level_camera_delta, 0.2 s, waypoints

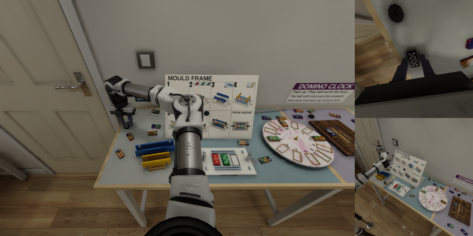R -268 514 543, 0 100 0, 99 0 -13, 35. Base. Head 6 41. Camera 1386, 0 66 75, 100 0 0

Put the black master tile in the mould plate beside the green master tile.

R500505500500502500500 B500500500
